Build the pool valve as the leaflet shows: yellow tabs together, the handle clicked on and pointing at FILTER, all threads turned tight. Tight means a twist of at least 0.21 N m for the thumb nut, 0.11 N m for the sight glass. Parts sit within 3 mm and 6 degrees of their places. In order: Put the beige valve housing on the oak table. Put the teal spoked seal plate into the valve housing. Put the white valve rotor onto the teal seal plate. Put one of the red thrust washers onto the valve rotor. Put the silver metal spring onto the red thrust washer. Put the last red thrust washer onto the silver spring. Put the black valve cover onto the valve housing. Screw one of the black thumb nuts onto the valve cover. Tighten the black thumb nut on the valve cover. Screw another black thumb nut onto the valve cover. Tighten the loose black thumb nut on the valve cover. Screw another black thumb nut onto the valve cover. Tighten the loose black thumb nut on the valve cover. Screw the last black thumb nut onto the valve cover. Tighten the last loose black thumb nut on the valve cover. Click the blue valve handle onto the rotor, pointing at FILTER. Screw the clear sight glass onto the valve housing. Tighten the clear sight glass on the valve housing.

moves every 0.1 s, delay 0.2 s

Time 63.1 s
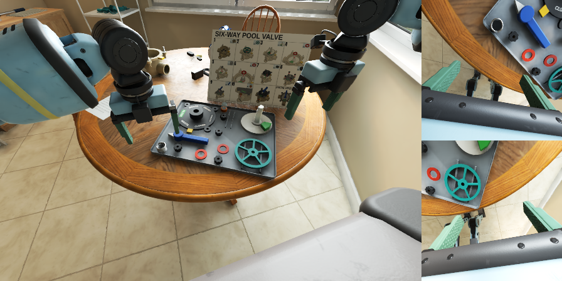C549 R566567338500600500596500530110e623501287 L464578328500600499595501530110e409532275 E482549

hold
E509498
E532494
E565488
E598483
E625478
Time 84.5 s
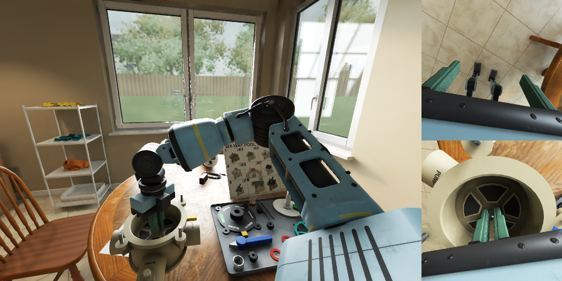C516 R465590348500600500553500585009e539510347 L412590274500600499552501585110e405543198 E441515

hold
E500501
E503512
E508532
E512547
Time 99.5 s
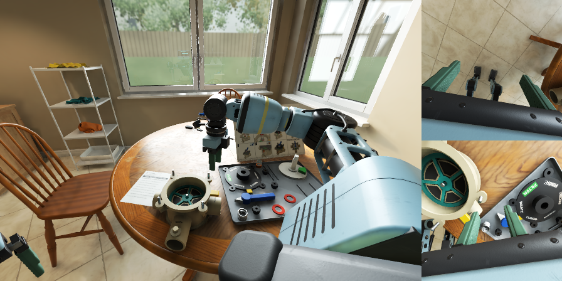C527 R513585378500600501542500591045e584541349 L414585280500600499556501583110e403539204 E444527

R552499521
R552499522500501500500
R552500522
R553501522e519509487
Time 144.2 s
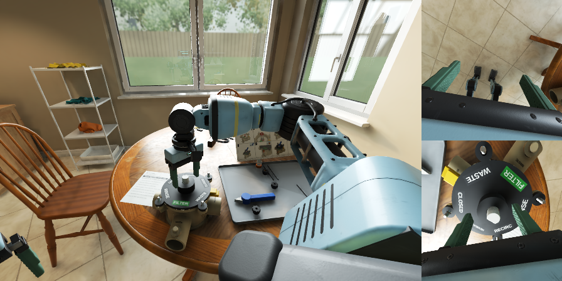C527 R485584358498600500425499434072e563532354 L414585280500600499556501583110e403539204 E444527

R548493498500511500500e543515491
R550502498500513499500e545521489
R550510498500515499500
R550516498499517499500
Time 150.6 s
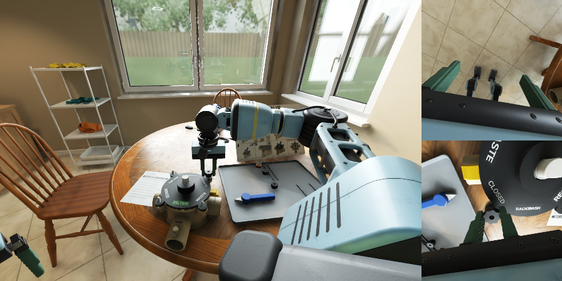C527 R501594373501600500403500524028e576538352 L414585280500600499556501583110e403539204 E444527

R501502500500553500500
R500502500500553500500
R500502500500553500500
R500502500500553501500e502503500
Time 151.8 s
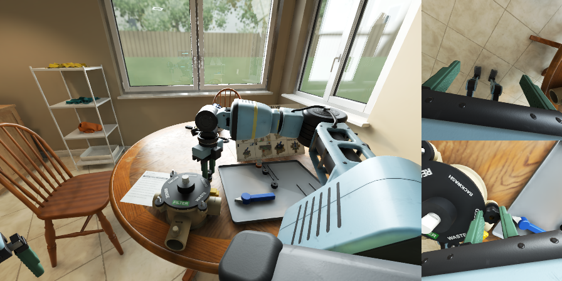C527 R501594373501600500584500554028e575538352 L414585280500600499556501583110e403539204 E444527

R501501501501553500500
R501501501501552500500
R501501501501552500500
R501501501501553500500e499503501
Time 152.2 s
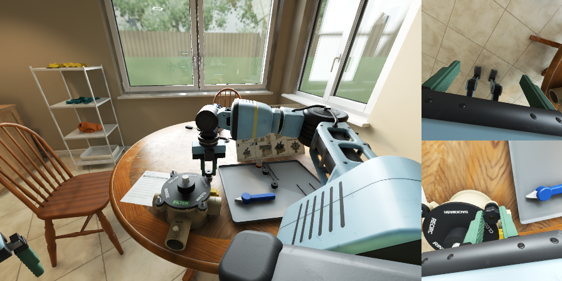C527 R501594373500600500599499489028e576537352 L414585280500600499556501583110e403539205 E444527

R501501501501553500500
R501501501500553500500
R501501501500552500500
R501501501501552500500
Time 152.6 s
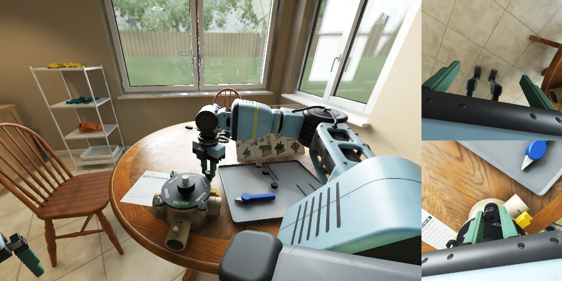C527 R501594373500600500555499417028e576538352 L414585280500600499556501583110e403539205 E444527

R501501501500541500500
R501501501500520500500
hold
hold
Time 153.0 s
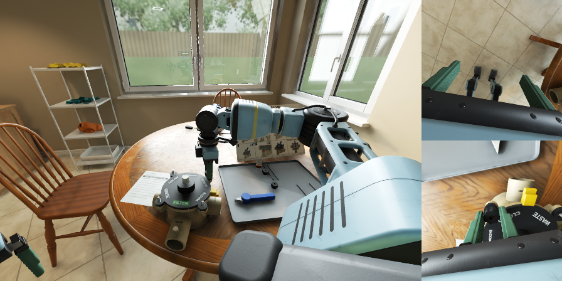C527 R501594373500600500512500401028e576537352 L414585280500600499556501583110e403539205 E444527

R501501501500500500510
R501501501500500500509
hold
R500500500
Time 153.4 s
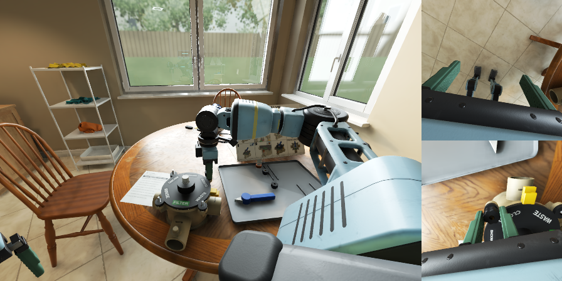C527 R502594373500600500512500401037e576537352 L414585280500600499556501583110e403539204 E444527

R500500499501497500500
R500500500501479500500
R500500500500458499500e499503501
R500499500500449499500
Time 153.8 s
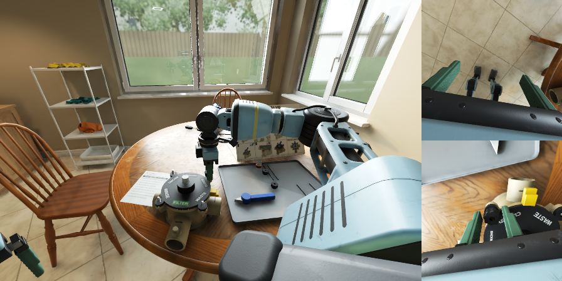C527 R502594373500600501524500403037e576537352 L414585280500600499556501583110e403539204 E444527

R500500500499447500500
R500500500499447500500
R500500500500447500500
R499499500500448500500
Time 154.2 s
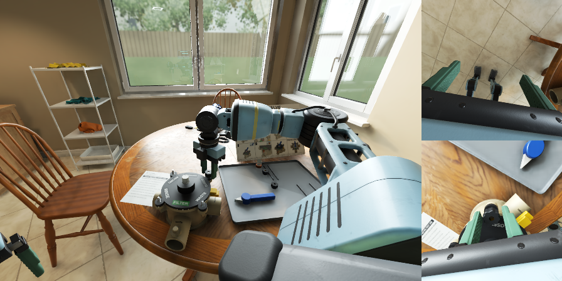C527 R502594373501600500585499448037e576538352 L414585280500600499556501583110e403539204 E444527

R500500500500448500500
R500500500500447500500e499503501
R500500500500447500500
R500501500500448499500
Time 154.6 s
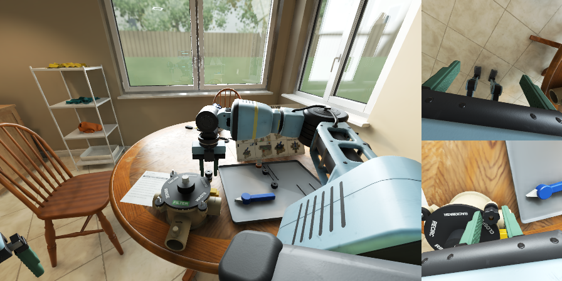C527 R501594373500600500597500524037e576538352 L414585280500600499556501583110e403539204 E444527

R500500500500448500500
R500500500500447500500
R500500500500447500500
R500499500500447500500e498502501
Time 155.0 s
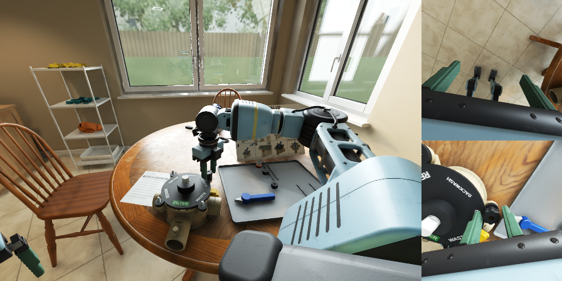C527 R502594373500600500552500585037e576538352 L414585280500600499556501583110e403539204 E444527

R500499500500447500500
R500500500500447499500
R500500500500447500500
R500500500500447500500
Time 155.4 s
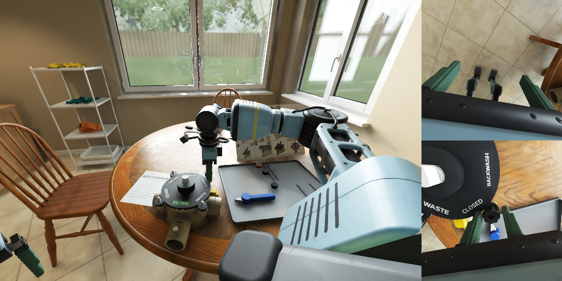C527 R501594373501600500476500597037e575538352 L414585280500600499556501583110e403539204 E444527

R500500500500448500500
R500500500500448500500e499503501
R500500500500447500500
R500500500500447500500
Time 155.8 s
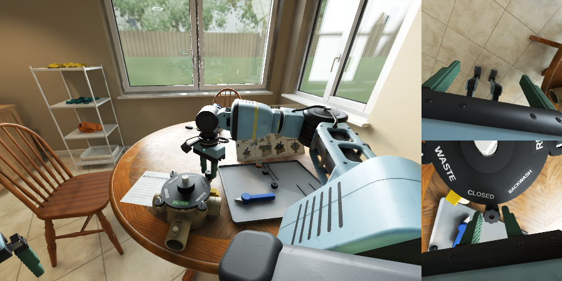C527 R501594373500600500414501552037e575538352 L414585280500600499556501583110e403539204 E444527

R500500500500447500500
R500500500500448500500
R500500500500448500500
R500500500500447500500e499503501
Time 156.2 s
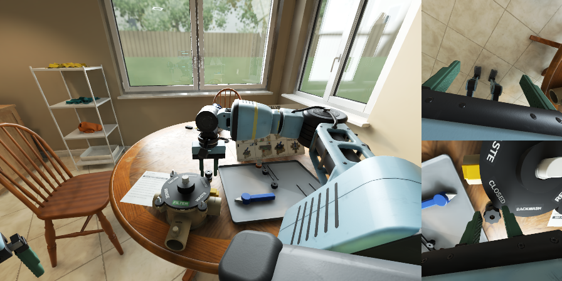C527 R501594373501600500406500467037e575538352 L414585280500600499556501583110e403539204 E444527

R500500500500450500500
R500500500500469500500
hold
hold
